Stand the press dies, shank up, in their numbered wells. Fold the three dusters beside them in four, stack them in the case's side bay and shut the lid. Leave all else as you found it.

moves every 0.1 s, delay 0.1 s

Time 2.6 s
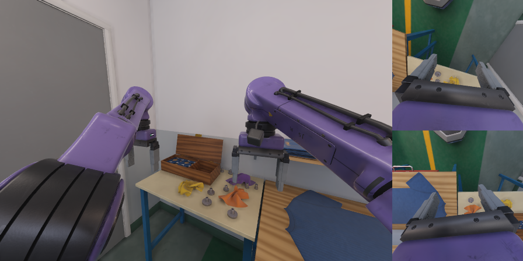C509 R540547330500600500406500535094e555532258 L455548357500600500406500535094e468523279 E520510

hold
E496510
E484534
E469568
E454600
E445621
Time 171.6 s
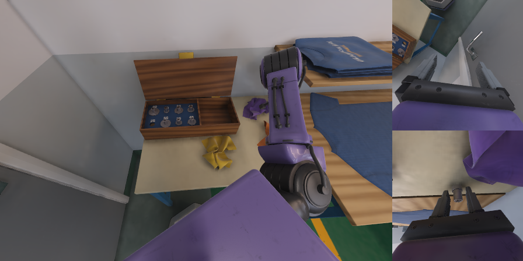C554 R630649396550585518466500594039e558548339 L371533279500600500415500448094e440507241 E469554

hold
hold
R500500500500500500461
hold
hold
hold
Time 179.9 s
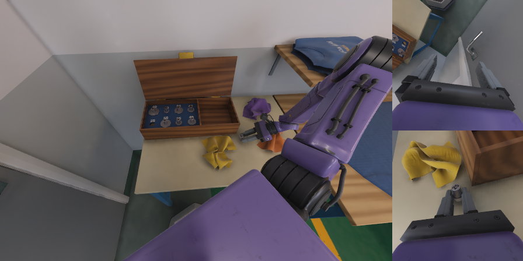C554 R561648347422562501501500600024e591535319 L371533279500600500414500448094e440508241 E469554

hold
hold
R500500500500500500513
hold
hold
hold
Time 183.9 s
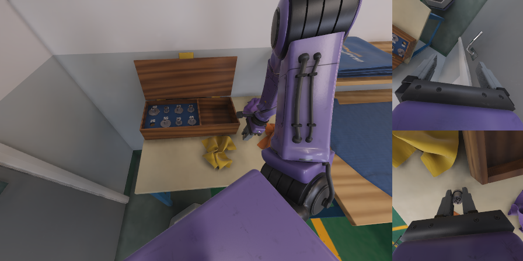C554 R564644346486599500501500600024e544516317 L371533279500600500415500448094e440507241 E469554

Re498499498
hold
hold
R500495500
R499489500
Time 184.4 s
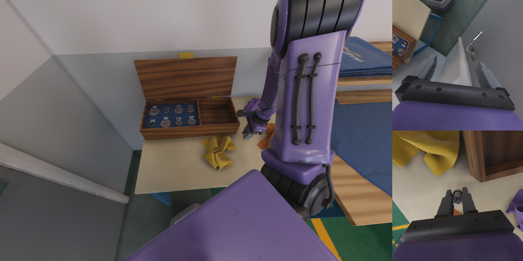C554 R564642346486599500501500600024e543515315 L371533279500600500415500448094e440508241 E469554

R499481500
R498478499
R498480500
R499486500
R500492500500500501500
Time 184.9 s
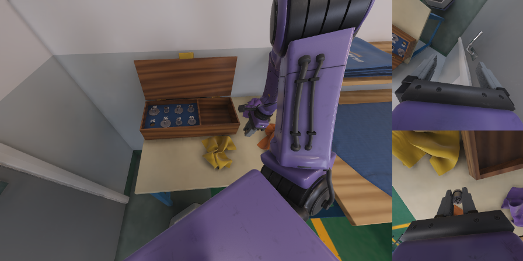C554 R564634346486599500501500600024e539511310 L371533279500600500415500448094e440508241 E469554

R500497500
hold
hold
hold
R498498500
R495496501
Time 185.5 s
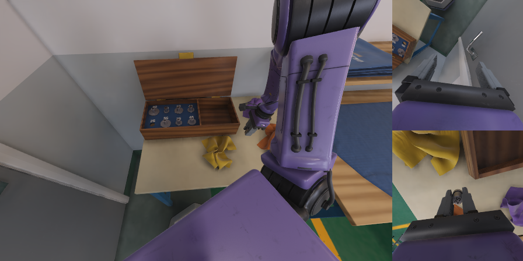C554 R563633346485599500501500600024e539511309 L371533279500600500415500448094e440508241 E469554

R491493501500499500500
R487489502500498500500
R482485502500497500500
R477483503500497500500
R472483504500497500500e478497481
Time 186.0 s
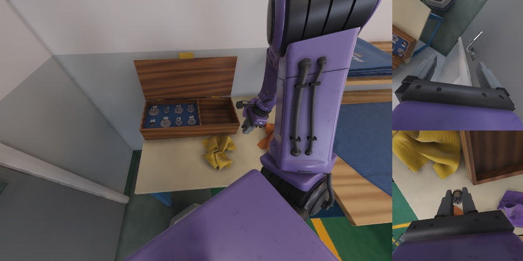C554 R559629347485599500499500600024e535509305 L371533279500600500415500448094e440508241 E469554

R468484504500497500500
R465488505500496500500
R464492504500495501500
R463496504500494501500
R463497504500494501500
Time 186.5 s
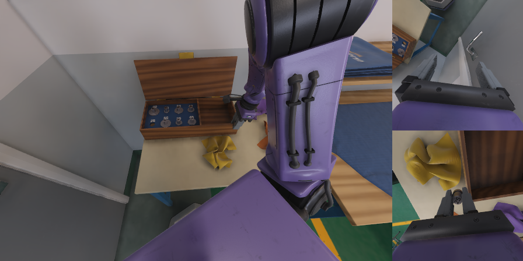C554 R545623349486599499493500600024e526508297 L371533279500600500415500448094e440507241 E469554

R463498505500495500500
R463499504500495500500
R462500504500495500500e493502496
R462500504500495501500e498500497
R463499504500495501500e504498500
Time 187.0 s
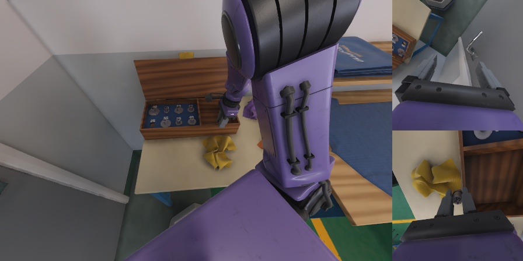C554 R528622351486599497484500599024e520510294 L371533279500600500415500448094e440507241 E469554

R463499504500495501500e502499501
R463499505500494500500e499500502
R463499505500495500500e499502503
R463499504501495500500e497503503
R463499504500495501500e498503505
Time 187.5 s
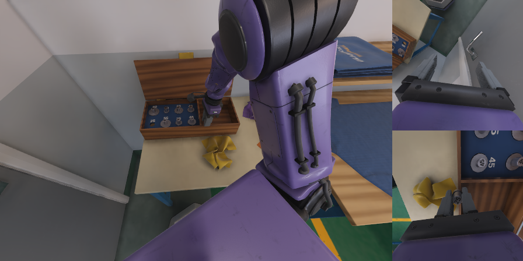C554 R511622353486599496476501597024e520510294 L371533279500600500415500448094e440507241 E469554

R463499504500495501500e498504507
R463499504500495501500e500504509
R462499504501495500500e499505509
R462499504500495500500
R462499504500494500500
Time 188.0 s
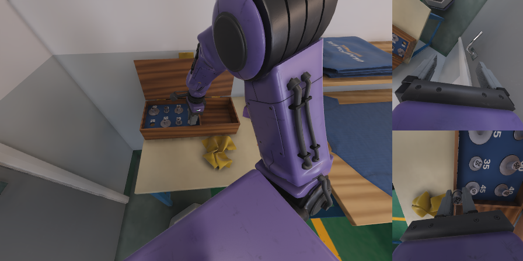C554 R494622354486599495469500595024e519512297 L371533279500600500415500448094e440507241 E469554

R463499504500495501500e493509510
R463499504500495501500e494509511
R463499504500495501500e495510513
R463499505500494500500e494511513
R463499504500495500500
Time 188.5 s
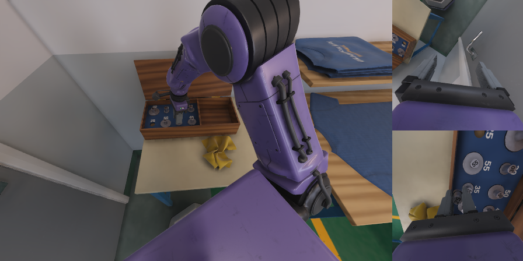C554 R478622356486599494462500592024e515516301 L371533279500600500415500448094e440507241 E469554

R462499504501495500500
R462499504501495501500e491515512
R463499504500495501500e492516513
R463499504500495501500e490518513
R463500504500495500500e489520513
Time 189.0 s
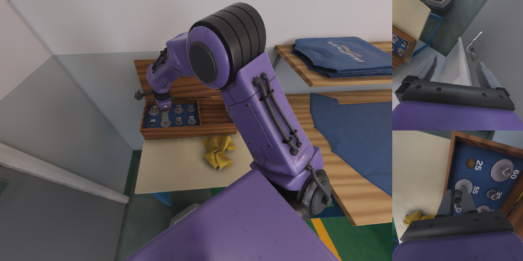C554 R461622358487599493454500589024e511522307 L371533279500600500415500448094e440507241 E469554

R464501504500495500500e489522514
R468507504500495500500e488524512
R474514503e487524509
R484520502501498501500
R493521501
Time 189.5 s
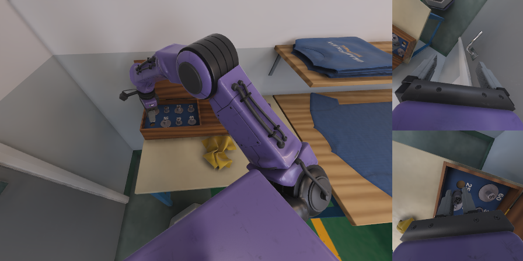C554 R444624360488599492447501585024e505533312 L371533279500600500415500448094e440507241 E469554

R499517500e501508508
R501512499500500500500e503506508
hold
hold
hold
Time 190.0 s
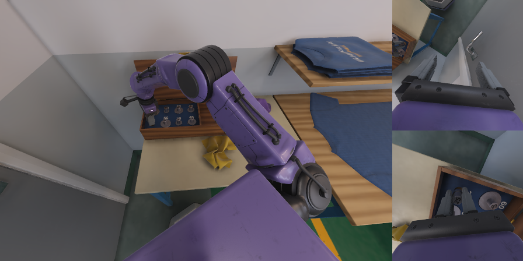C554 R442631360488599492446500584024e504537315 L371533279500600500415500448094e440507241 E469554

hold
R500502501
R500504502
R500507502
R500508501
R500507500
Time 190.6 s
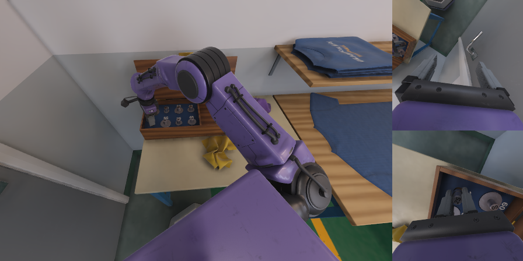C554 R442633361488599492446500584024e504539316 L371533279500600500415500448094e440507241 E469554

R500506500
R500504500
R500503500
hold
hold
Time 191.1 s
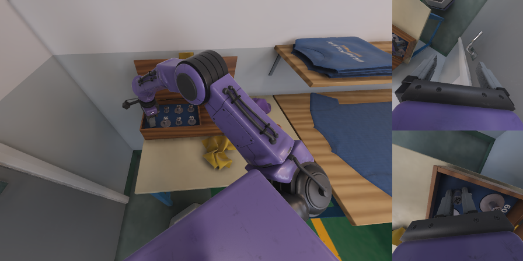C554 R442635361488599492446500584024e504540316 L371533279500600500415500448094e440507241 E469554

hold
R500500500500500500510
R500500500500500500508
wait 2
R500499500
R500495500
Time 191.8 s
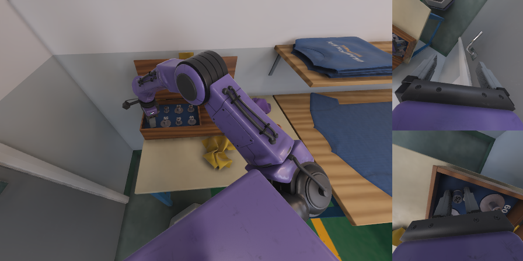C554 R442636361488599492446500584032e504540316 L371533279500600500415500448094e440507241 E469554

R500489500
R500480500
R501474499
R500479500
R500489500
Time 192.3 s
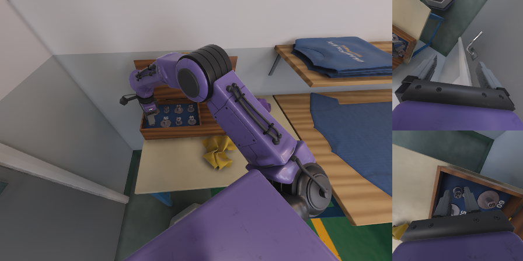C554 R442629361488599492446500584032e505537315 L371533279500600500415500448094e440507241 E469554

R500497500
hold
hold
R504498499500498500500 L501507500500501500500
R507496498500496500500 L502514501
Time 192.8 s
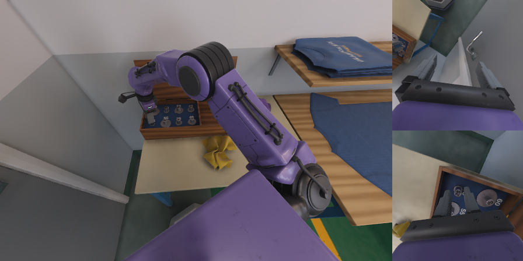C554 R442627361488599492446500584032e505536314 L371533279500600500415500448094e440507241 E469554

R506496498 L502514501e507499498
R503498499500498500500 Le500494488
Le494491481
R501499499500499500504 L500503499501501500496e493491479
R508494497501494500500 L503519501501502500500e502493485
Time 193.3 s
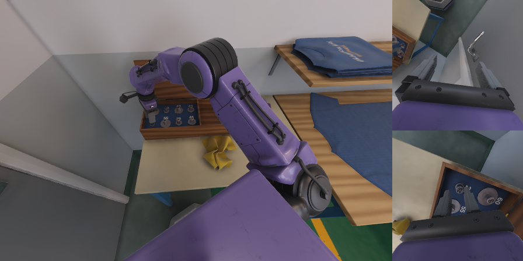C554 R444626361488599492443500582032e506534314 L372537279500600500414500449094e441506238 E469554

R517488496502489499503 L506538504501504500494
R524483494502485499500 L509553506501505501500
R527482494502484499503 L510558506501505501497
R528482493502483499500 L510559507501505501500
R529483493502482499503 L511559508501505501496e510501502
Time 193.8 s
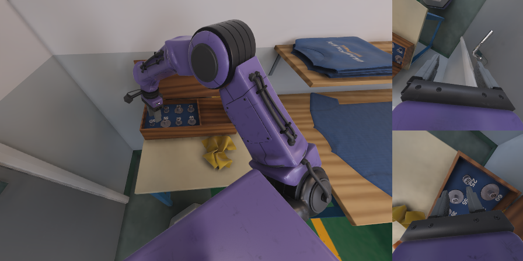C554 R452620358490599493428498570042e511527312 L374556281500600502411500454084e446505236 E469554

R530485492502481499500 L516557511502505501500e503498494
R532487492502481499500 L522554514502506501496e499495488
R531490492502482498500 L529548519502506501500e498496490
R528493493501483498504 L535543523501506501497e496496491
R524496494501483498500 L539537526502505500500e495497492
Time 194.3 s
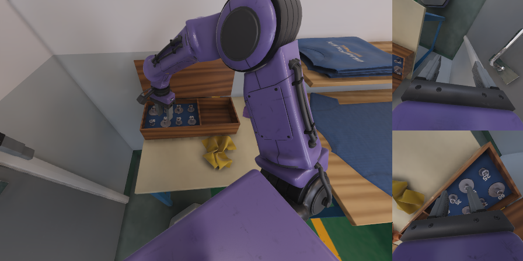C554 R466613355493600494411497546049e522517310 L384581287499600504407500462073e448504235 E469554

R523498495502483499500 L542532529502505500496e495498495
R523499495502484499500 L545528530502505500500e494499498
R523499495502484499500 L547525530501505500497e494500502
R524500494502485499500 L547524531501505500500e490502505
R524502494502485499504 L547524532502504500496e489504508
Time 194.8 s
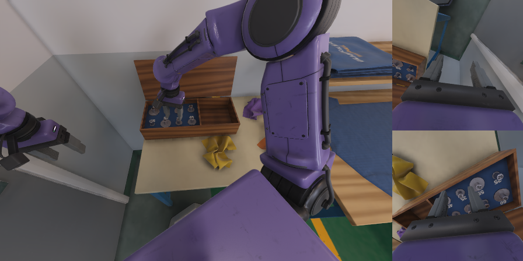C554 R477613352496600496402497522049e531513308 L404595300498600506405500470066e445504233 E469554

R524502494502485499500 L546524532502504500500e490506512
R523502494501484499500 L547524531502505500497e491508516
R524501494501484499500 L547524531502505500500e492510520
R524502494501485498500 L546524531502505500497e491512523
R522502495502486499500 L543523529502504500500e491514523
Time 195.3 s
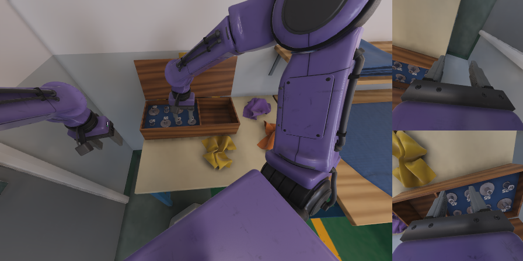C554 R488613350498600498400498497053e540510307 L425606315498600508403500477056e442507240 E469554

R519502495502487499503 L538520525501504500500e496514522
R514501496501490499500 L528515519501503500500e499512517
R510500498501494499500 L519510513501502500500e500508512
R505500499 L510505507
R502500499500499500500
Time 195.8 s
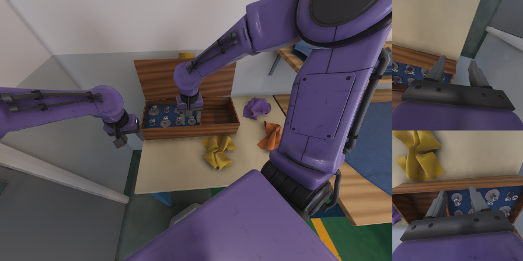C554 R494614348500600500402500481056e546508306 L438614324498600509402500482056e440512249 E469554

L500500500
hold
hold
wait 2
B499500496
B497500486
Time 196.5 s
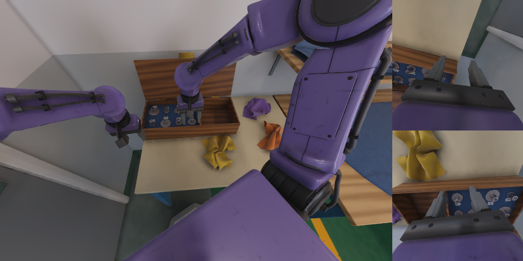C554 R495614348500600500402500481056e547508306 L439614324498600510402500482056e440513249 E469554

B494500470
R502500500 B492500454
L503499500 B489501441
R503500500 B487501432
L502500500 B486501428
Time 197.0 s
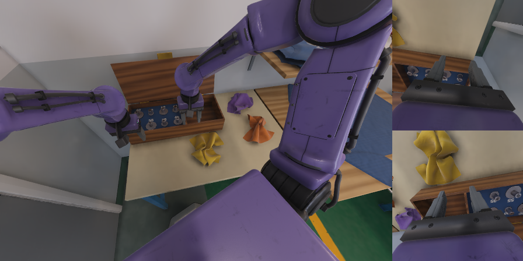C554 R495614348500600500402500481056e547508306 L440614324498600510402500482056e440513249 E469554

R501499499 B486501427
B487501429
B488501436
B490501446
B492501458
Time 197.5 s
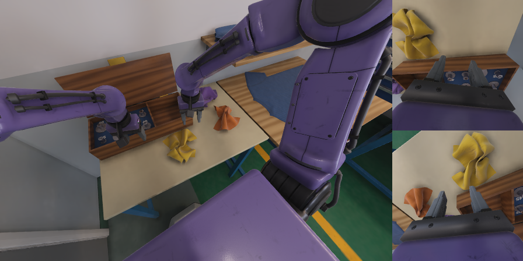C554 R495614348499600500402499481056e545508307 L440614324498600510402500482056e439513248 E469554

L498500500 B495500473
R498500500 B498500488
R497500500 L497500499
hold
hold
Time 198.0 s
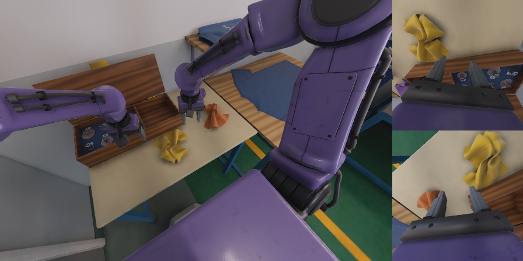C554 R495614348499600500402499481056e546508306 L439614324498600510402500482056e440513249 E469554

hold
L501500500
hold
hold
hold
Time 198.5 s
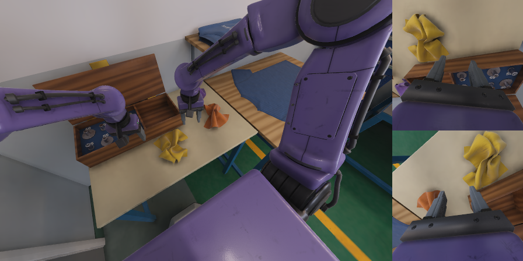C554 R495614348500600500402500481056e546508306 L439614324498600510402500482056e440513249 E469554

hold
hold
E508502
E532508
E562514
E586520
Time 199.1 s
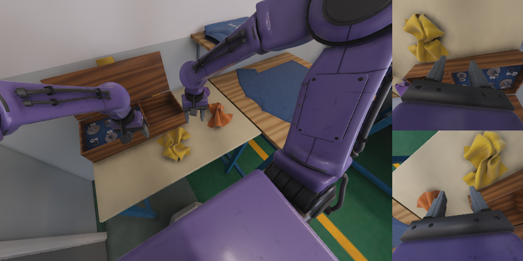C554 R499614348500600500401500484056e549508304 L442614327499600510401500485056e440513251 E471555

E590520
E572516
hold
hold
hold
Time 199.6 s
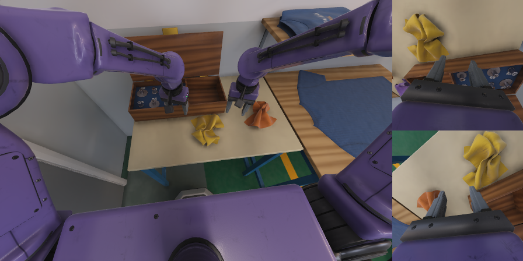C560 R544613341500600500403500524056e572506281 L483613343503600510403500525056e452511275 E494560

hold
hold
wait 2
R498506501500501500497
R496513503500503500500
R493526506500505500500
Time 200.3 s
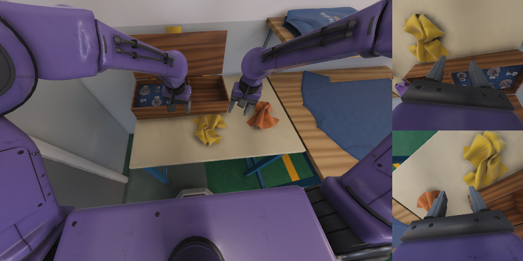C560 R545613341499600500403500525053e573507281 L485613344503600509404500526056e452511276 E494560

R491535508500507500494
R489543509500509500500
R488545510501510500496
R488545509501509500500
R489543509501508500500
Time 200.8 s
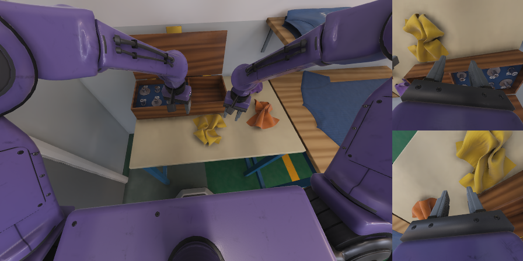C560 R542627344500600499406500534043e565513292 L485613344503600510404500526056e453511276 E494560

R492538506
R494533504
R495526502
R496520502
R496513502
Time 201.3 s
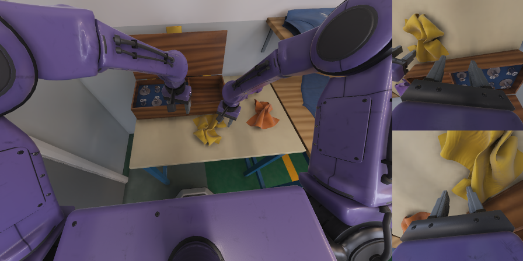C560 R537646347500600500409500542043e557523302 L485613344503600509404500526056e453511276 E494560

R497509502
R497505502
R498503501
hold
hold
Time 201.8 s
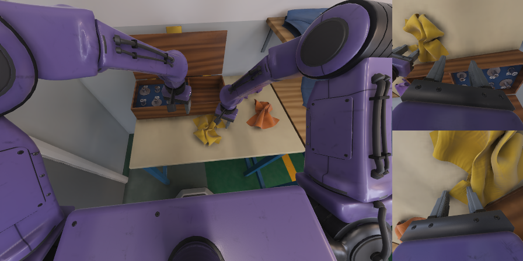C560 R536650348500600500409500542043e555526304 L485613344503600509404500526056e453511276 E494560

hold
R499501500
R498502501
hold
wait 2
R500501500499501500490
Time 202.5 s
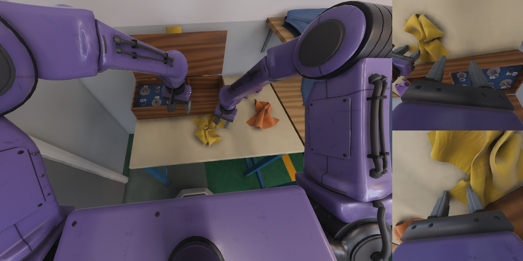C560 R535650348500600500409500542043e555526305 L485613344503600510404500526056e453511276 E494560

R500501500499501500490
hold
hold
R500501500500500499492
hold
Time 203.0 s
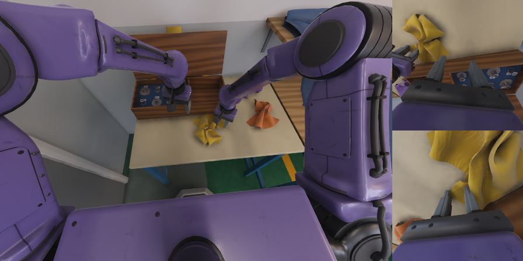C560 R535650348499600500410500543032e555526305 L485613344503600509404500526056e453511276 E494560

hold
hold
R501501500500500500490
R501501500500500500490
hold
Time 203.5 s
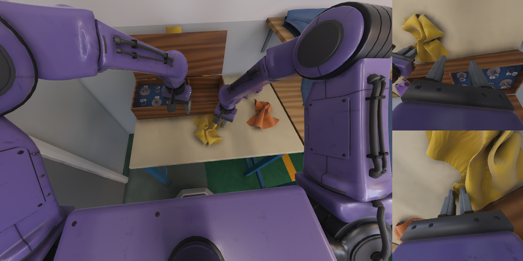C560 R535650348500600500410500543015e555526305 L485613344503600510404500526056e453511276 E494560

hold
R500501500500500500494
hold
hold
hold
R500501499500500500495
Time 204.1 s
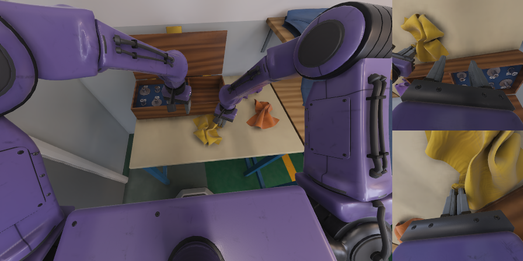C560 R535650348500600500410500543007e555526305 L485613344503600510404500526056e453511276 E494560

hold
hold
hold
R501500500500499500500 L504505502501499500497e499503504
R502499500500498500500 L508510505503498500495e500506508
R503496500500497500500 L516520509505497499500e506510512
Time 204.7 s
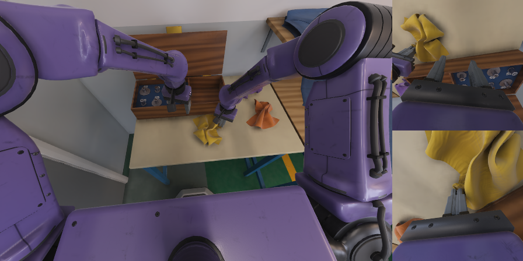C560 R535650348500600500410500543002e555526305 L485613344503599510403500526053e452511276 E494560

R504494501500496500500 L521524511506497498500e508513515
L517520508505497499500e498513516
R502498500 Le483510516
Le472508515
L499500500e469509516
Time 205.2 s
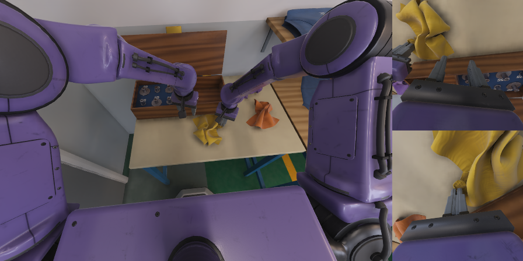C560 R536649348499600500408500539002e557525304 L491621347503599516402499522051e452517283 E494560

Le468512516
R501499500500499499500 L503504502501500499497e475514516
R503497500500497500500e505499499 L513515507504498499500e497515514
R505494500500495500500e509497498 L521526512506496499500
R507493499500493500500e512496497 L525535514507496499497
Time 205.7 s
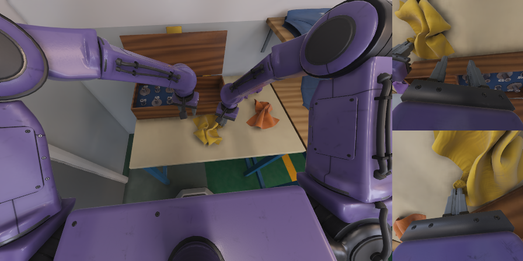C560 R537648348500600500407500538002e557525304 L493623348504598518402500521048e441522290 E494560

R510492499500491500500 L522538515507496499500
R512492498500488500500 L514538513
R513492497500487500500 L507534510
R511494497500489500500 L503526506501500499500
R507496498500492500500 L501517504
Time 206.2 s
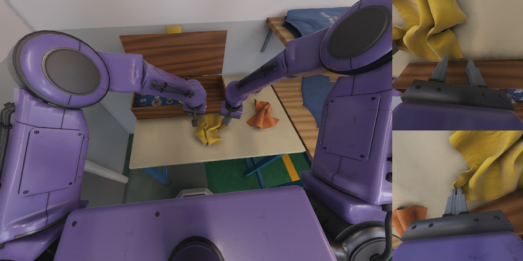C560 R541645347500600500403500523002e563523302 L501639354504597526401499516045e453531295 E494560

R504499499 L501508502
hold
hold
hold
L502502501501499500500e502502501
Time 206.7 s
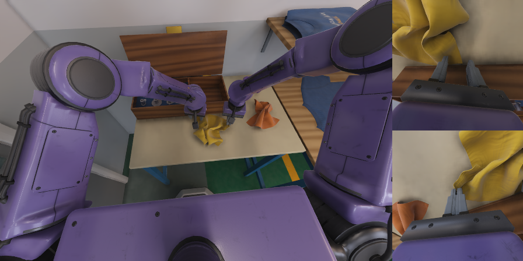C560 R543644347500600500401500516002e566522302 L501643355504596526401500516045e455534296 E494560

L504506502503498500500e505504501
L508510504504496499500e509508502
L510513505505496499500e511510502
L509512504e508511503
L506509501502498500500e502508503
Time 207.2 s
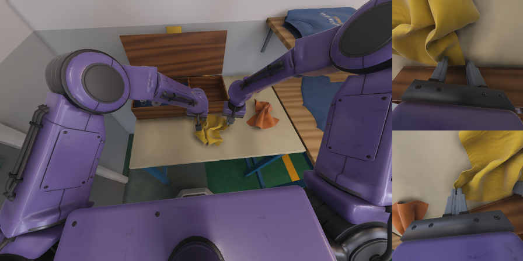C560 R543644347500600500401500516002e566522302 L503646357504595530401500512045e457537297 E494560

L503505500501499500500e498506504
L501503499e497504503
L500502500
L500501500
hold
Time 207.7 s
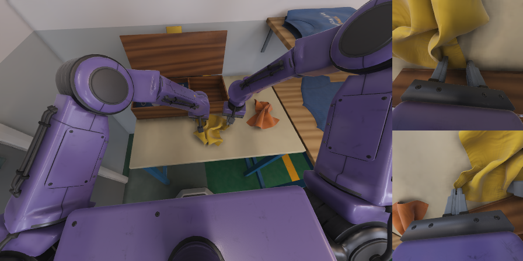C560 R543644347500600500401500516002e566522302 L505649357503595532401500511045e458540298 E494560

hold
L501499500500500500494
L503498500500500500492e496502502
L504498499e494503503
L504499499e494505504
L503502500e497505503
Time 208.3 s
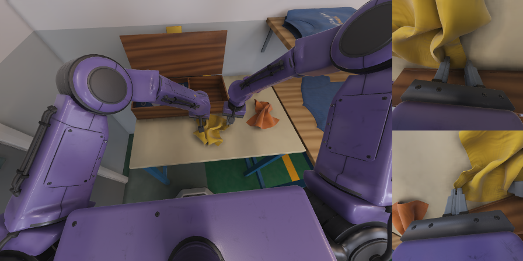C560 R543644347500600500401500516002e566522302 L506649357503595532401500511037e457540299 E494560

L502504500e496506504
Le497505503
hold
hold
hold
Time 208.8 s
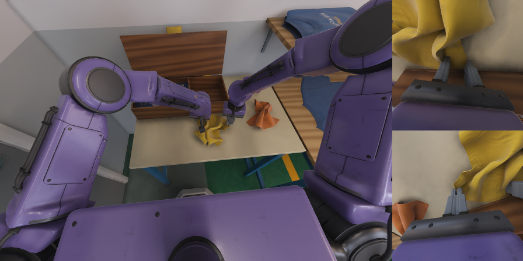C560 R543644347500600500401500516002e566522302 L507649357503595533401500511037e455542300 E494560

L499502500500500500491
hold
hold
R500500500
L500502500499500500493
